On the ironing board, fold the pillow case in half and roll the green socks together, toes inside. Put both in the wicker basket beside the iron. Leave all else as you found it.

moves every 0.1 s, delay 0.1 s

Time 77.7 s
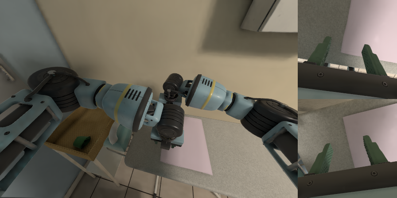C540 R528615352505598517597500476060e587562298 L516614304504598517597500476061e440543306 E502540

R500531500 L499531501e503515500
R501524499 L501524499
R506513498 L507513498
R512504497500500500485 L511505497500500500484
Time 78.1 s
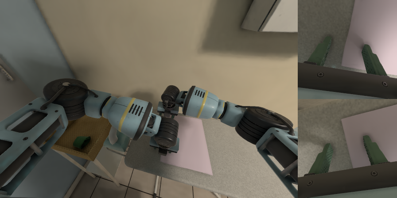C540 R528627353505598518597500477060e587567298 L516626304504598517597500477060e443548306 E502540

R514503497 L512503497
R512503498500500501476 L512503497500500501473
R510503498 L509503497
R508503498500500501483 L507503498500500501484
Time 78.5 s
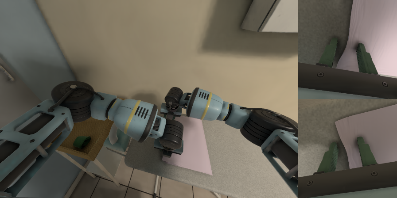C540 R533627352504598518597500477030e592567296 L521627303504598517597500477030e447549306 E502540

R509503498 L508503498
R508503498500500500492 L507503498500500501492
R509503498499500500493 L508503498500501500493
R509502499 L508503498
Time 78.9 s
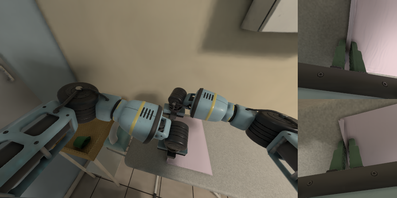C540 R536627351504598518597500477006e595567295 L524627302504598517597500476008e450550305 E502540

R508501499 L507501498500500500500
R504499500 L505499499
R502499500
R501499500501500499495 L500499500500500500495
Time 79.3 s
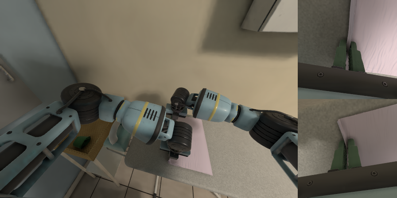C540 R538626350504598517597500476005e596567294 L526626302504598517597500476006e452550305 E502540

hold
R500500500500500500500
hold
R501497500 L501497499
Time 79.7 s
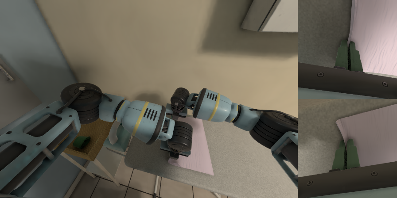C540 R538626350504598518597500476002e596566294 L526626302504598518597500476002e452550305 E502540

R505479499 L505480498e503486500
R510459497501500500500 L509460497501500500500e505475499
R511450496502501500500 L508451497501501500500e503471498
R510451495502502501500 L505451496501502499500
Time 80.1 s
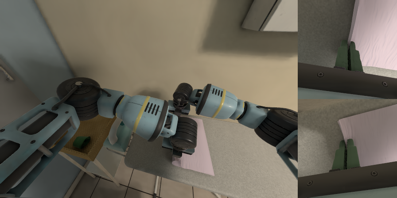C540 R541614349504598519597500476002e601559293 L528614301504598518597500476002e453541304 E502540

R507452494501504503500 L499452497500504499500
R505451494501507505500 L495451497500507499500
R504451493502508505500 L492450497499508499500
R504451492502508505500 L491451497499508499500e484475497
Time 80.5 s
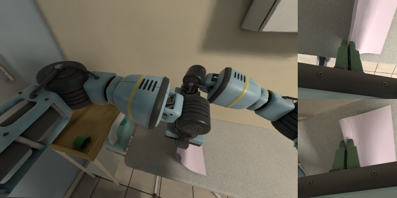C540 R544592347500598521595507469002e606551291 L528592299508598519595499468002e448530303 E502540

R504451493502507506500 L491451498499508499500e484475496
R504451493502507506500 L491451499500508499500e486477495
R505451493502508505500 L492451500499509500500e488478494
R506450494502508504500 L493450500499509500500
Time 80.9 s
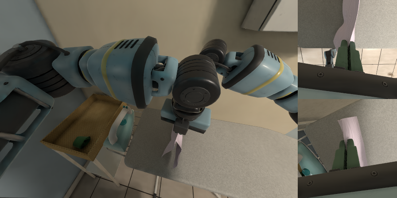C540 R546570343495597525590516459002e609542289 L524570298512598517590497457002e441519301 E502540

R507451495502508503500e502467494 L494450501499508499500
R507451495502508503500e504465491 L494451502500508499500
R507450494502508504500e502464490 L494451503500509499500
R507455495501508503500e500467490 L495455502499508500500
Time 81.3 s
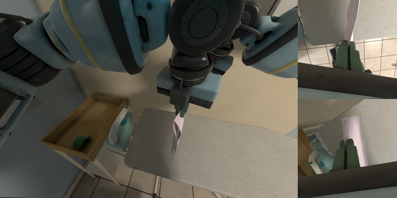C540 R549548341493595529583522449002e610527286 L521548299515598514584496445002e438511298 E502540

R505471497501505502500 L497472501500505500500
R502491499 L499492500
L500501501
hold
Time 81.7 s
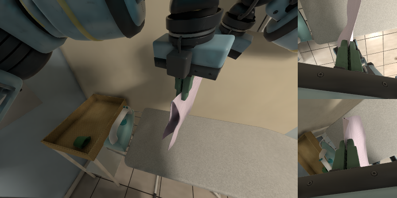C540 R550539340492595530579524444002e610523285 L520539299516598513580495440002e438508297 E502540

hold
hold
R499500500 L500500500
hold
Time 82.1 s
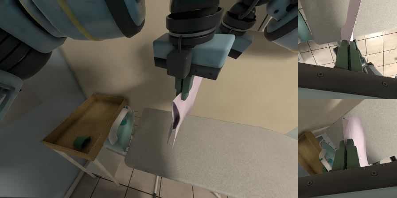C540 R550538340492595530579525444002e610523285 L520538299516598513580495440002e438508297 E502540

hold
hold
hold
hold
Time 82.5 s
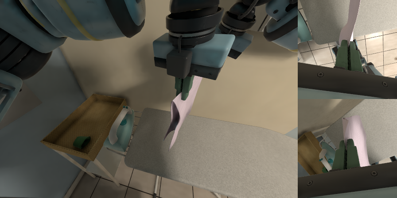C540 R550538340492595530579525444002e610523285 L520538299516598513580495440002e438508297 E502540

hold
hold
B501501502
B503502510
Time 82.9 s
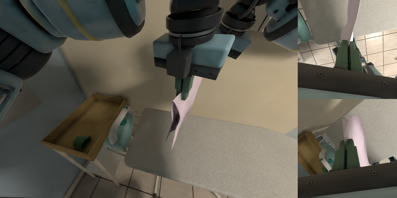C540 R550538340492595530579525444002e610523285 L520538299516598513580495440002e438508297 E502540

B507505521
R498501501 B511508532
B514511543
B517513553
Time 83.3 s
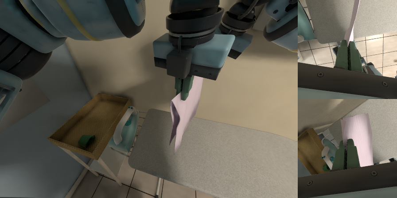C540 R550539340492595530579525444002e608523288 L520538299516598513580495440002e436508297 E502540

B520515561
B522516567
B524518572
B524519575
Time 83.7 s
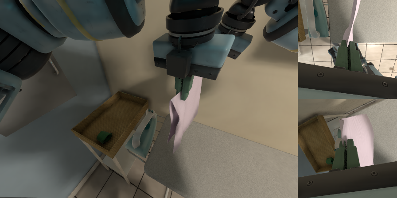C540 R550539340492595530579525444002e607523289 L520538299516598513580495440002e435508296 E502540

B525519577
B524519577
B524519574
B523518570
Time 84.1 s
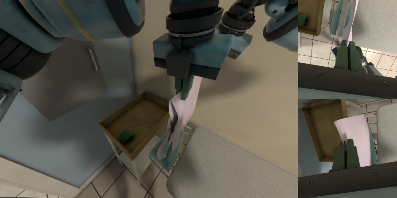C540 R550539340492595530579524444002e607523289 L520538299516598513580495440002e435508296 E502540

B521516564
B518514557
B515512548
B512509539
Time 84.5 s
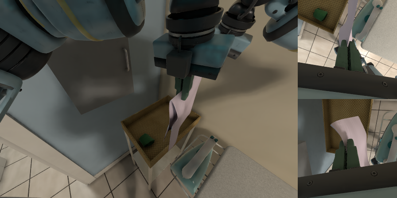C540 R550539340492595530579524444002e609523287 L520538299516598513580495440002e436508296 E502540

B509506528
B506504516
hold
hold
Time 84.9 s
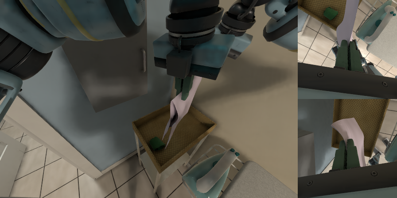C540 R550539340492595530579524444002e610523284 L520538299516598513580495440002e438508296 E502540

hold
hold
hold
hold
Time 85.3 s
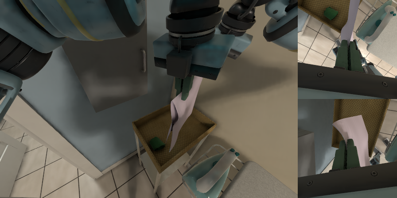C540 R550539340492595530579525444002e610523285 L520538299516598513580495440002e438508297 E502540

hold
hold
hold
hold
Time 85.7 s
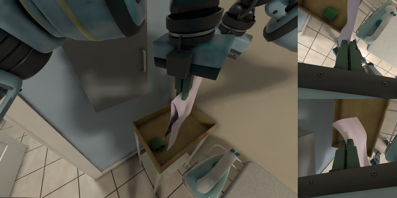C540 R550539340492595530579525444002e610523285 L520538299516598513580495440002e438508297 E502540

hold
hold
hold
hold
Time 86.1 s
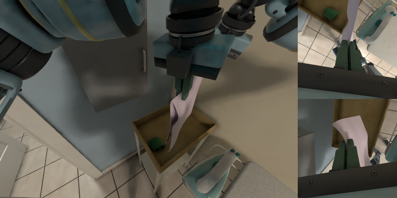C540 R550539340492595530579525444002e610523285 L520538299516598513580495440002e438508297 E502540

hold
hold
hold
hold
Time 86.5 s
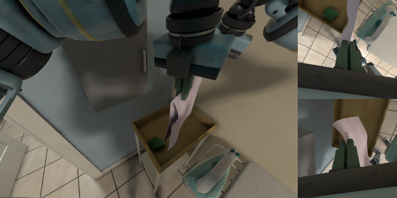C540 R550539340492595530579525444002e610523285 L520538299516598513580495440002e438508297 E502540

hold
hold
hold
hold
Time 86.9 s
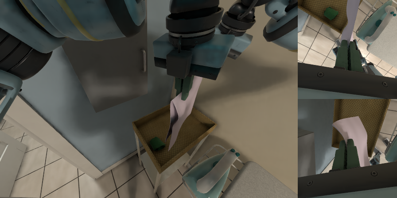C540 R550539340492595530579525444002e610523285 L520538299516598513580495440002e438508297 E502540

hold
hold
hold
hold
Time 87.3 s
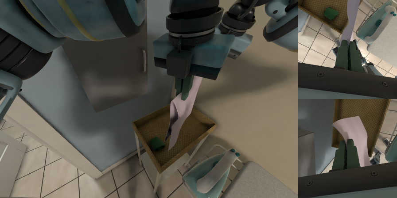C540 R550539340492595530579525444002e610523285 L520538299516598513580495440002e438508297 E502540

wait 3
Re502488494
Re504481490
Re503480489 Le500499499
Re502480488
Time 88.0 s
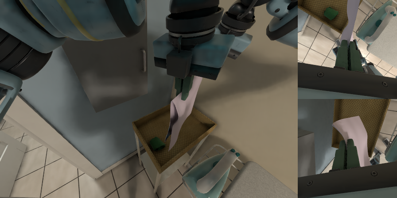C540 R550539340492595530579525444002e611516281 L520538299516598513580495440002e438508297 E502540

Re501482489
Re500480488
Re499482489
Re498482489
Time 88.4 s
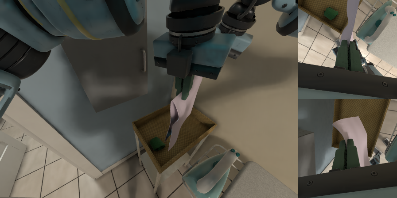C540 R550539340492595530579525444002e611508276 L520538299516598513580495440002e438508296 E502540

hold
hold
hold
hold
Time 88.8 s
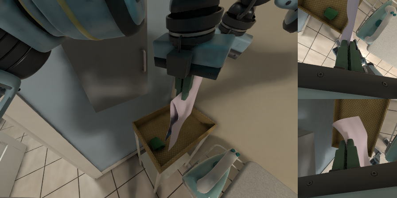C540 R550538340492595530579525444002e611505274 L520538299516598513580495440002e438508296 E502540

hold
R517515504500505499500 L511515510500505499500
R534531509501509499500e518512492 L523531520500509498500
R541538512501511500500 L528538525499511499500
R541536511501511500500 L528536525499511498500
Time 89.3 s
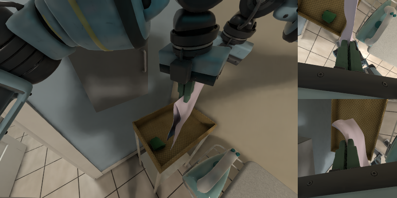C540 R559547342495595532574525438002e617510272 L526547305518598511574494433002e444516300 E502540

R539536509500511499500 L526536523500511498500
R538535509500511499500 L525536523500511498500
R536537508501511499500 L524538521500511498500
R534540507501511499500 L522540519500510498500
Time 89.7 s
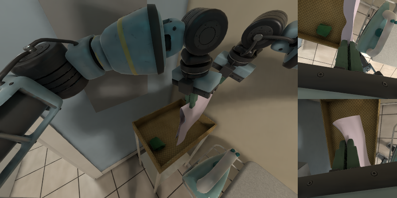C540 R577563347501595532563524426002e625519269 L537563316522597506561491422002e452528302 E502540

R526542505501508499500e510515495 L518542513500507498500e513524502
R518545502500504500500e508515497 L513545507500504499500e508523501
R511548499e507518498 L508548502e504525502
R506550497e505519500 L505550499e501526502
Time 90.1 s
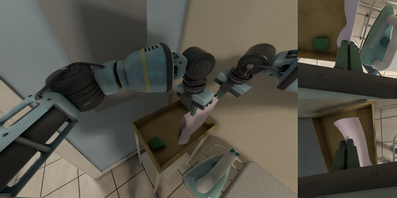C540 R587585348505594532556524420002e628527268 L545585321524597504554490416002e457539303 E502540

R502549498e502518504 L502548499501500500500
R498544503502500500500e499517507 L499544502502500500500
R493540509503500501500e495515511 L493540509505499503500
R488534517504500503500e490513516 L488534517509499506500
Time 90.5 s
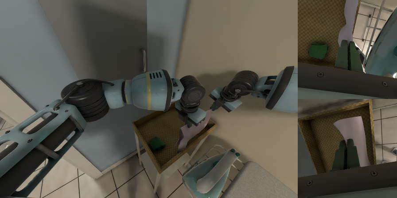C540 R587603349505594534556525421002e628534271 L545603321523597506554492416002e457548304 E502540

R484529525505500504500 L484528525512499508500
R480528530506499504500 L481527530514498509500
R478526534507499504500 L479527534515498509500
R477529535506499504500 L477530535515498509500
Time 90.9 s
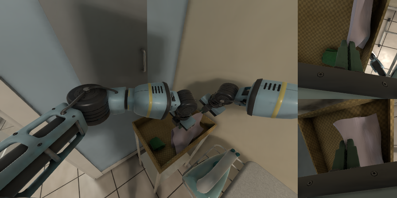C540 R579617360500591541555534423002e620541281 L537616333511596525555515418002e458551303 E502540

R478534534506499503500 L478533534514498508500
R480537532506499503500 L480537531512498507500e506515497
R482539528 L483539528507499504500e505519496
R483538526 L485538525e502523496
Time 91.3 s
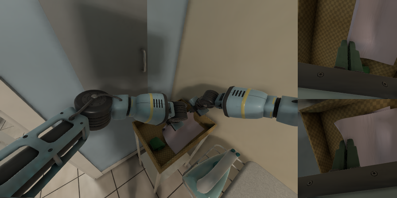C540 R570632374495588547554542427002e608552290 L528632347499591542555536424002e460558302 E502540

R485535523 L485536522e501523495
R487532520 L487533519e502522495
R489527517 L490527516
R491524513 L492523512
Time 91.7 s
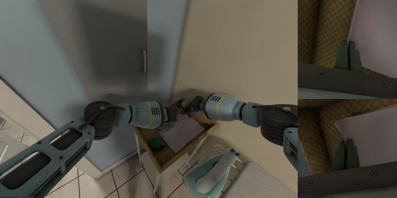C540 R564647384495588548554543427002e593564296 L522647356499591542555536424002e461568300 E502540

R495512508 L495512508
hold
R500503500
hold
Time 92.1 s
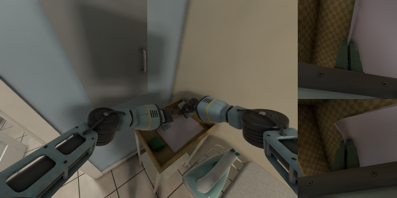C540 R562651387495588548554543428002e589568297 L520652359499590543555536424002e461570299 E502540

R500502501500501500516 L500501501500500500516
R498501503 L498500503
R496499506 L496499506
R494498510 L494497510
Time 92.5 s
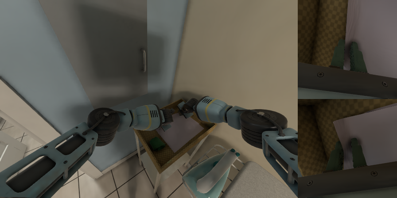C540 R562652387495588548553543427018e587568297 L519652360499590543555536424018e461570299 E502540

R492498513 L492498513
R491499514 L491499514
R492495513500500500503 L492496512500500500503
R495479507 L496479507
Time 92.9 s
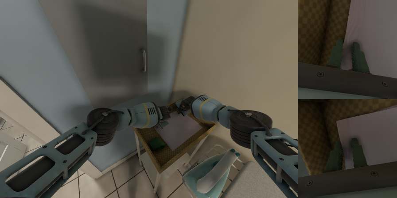C540 R558650393495588548553543427021e577571299 L515650366499591543554536424019e460570299 E502540

R500460500500500500512 L500460501500500500514e488472510
R506451494 L504451495e488465511
R507453489500500500515 L506453489500500501515
R509456485 L506457485
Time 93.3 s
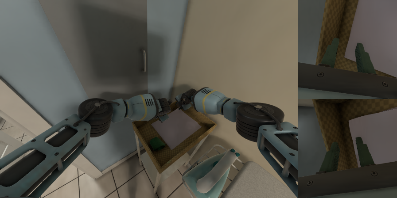C540 R559634393495588548553543427040e589557299 L516634365499590543554536424040e455558303 E502540

R509455482500499500513e533463489 L506457483500500500513
R509459476499498499500 L501462479499498499500
R508463471498497498510 L494468476498496498510
R507467466497496497500 L487474473496494496500e474479504
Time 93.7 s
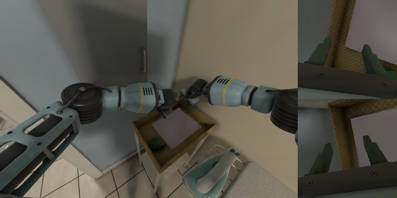C540 R562615383495588548555542428067e603542293 L517616357499591542556536425067e448547305 E502540

R505469463496495497510 L481478470496492495510e470481503
R504470461496494496500 L477480468495492495500e466484501
R504470460496494496510 L475481468495492495510
R505472458496494496500 L474482468495492495500
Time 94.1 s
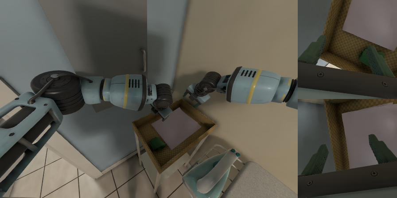C540 R565601367497590544563536431087e615532284 L509606343501593537566527430087e433539305 E502540

R504471458496494496510 L475483467495492496510
R504471459496494495500e515481479 L475482468495491496500
R504471459496494495510e515483478 L475482468495491495510
R504471459496494496500e515485477 L474482468495492495500
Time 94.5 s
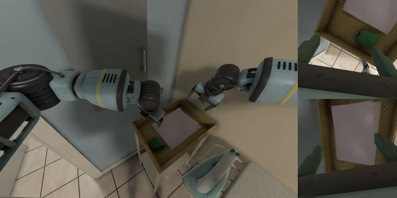C540 R567589349499592539571528435107e623525274 L498598329504595532576518438107e419534303 E502540

R504474462496495496500 L476484469495493496500
R503483477498497497500 L486489481497495497500
R501497492 L495499494
hold
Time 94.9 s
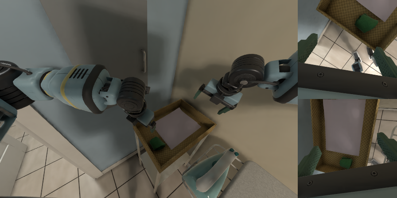C540 R569581336502593536576522439110e627523269 L490593319507596528582510444110e411533301 E502540

hold
hold
hold
R500499500 L500500499
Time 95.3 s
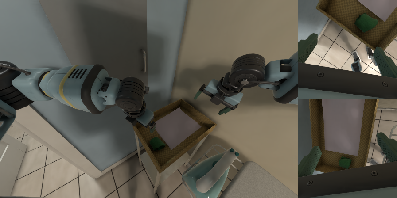C540 R568581336502593535576522438110e627522269 L490593319506596527582510444110e411533301 E502540

hold
hold
hold
R500500499
hold
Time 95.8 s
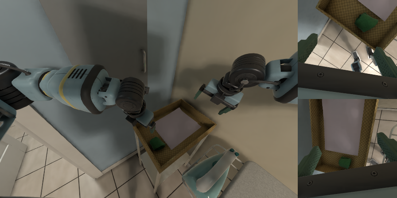C540 R568581336502594535576522438110e627522269 L490593318506596527582510444110e411533301 E502540

L501500500
hold
hold
hold
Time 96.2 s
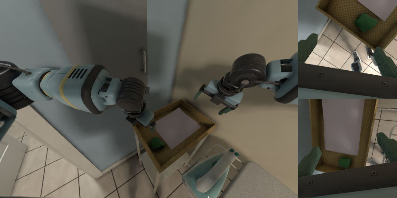C540 R568581336502594535576522438110e627522268 L491593318506596527582510444110e411533301 E502540

hold
hold
hold
hold
